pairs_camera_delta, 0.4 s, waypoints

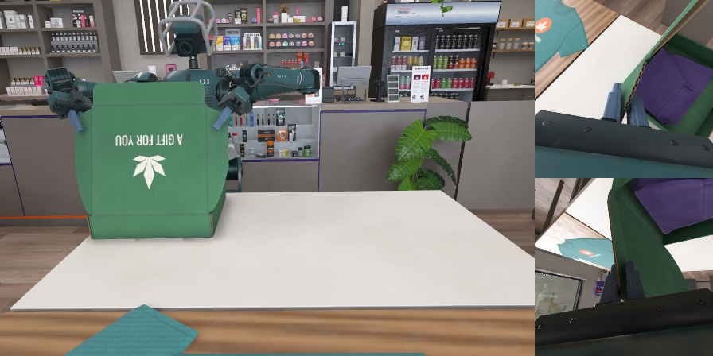R -543 -144 1024, 51 81 -30, 51 0 86, 9. L -149 -152 1020, -49 82 -29, -47 3 88, 10. Base. Camera 472, -2 -95 -30

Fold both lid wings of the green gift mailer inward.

R: position x=+7 y=-1 z=+7 rotation rx=-0.1 ry=+15.9 rz=-0.2 grip=-1 | L: position x=-7 y=+1 z=+6 rotation rx=-0.3 ry=-15.6 rz=+0.3 grip=-1 | base forward=+0 left=+0 turn_left=+0.0
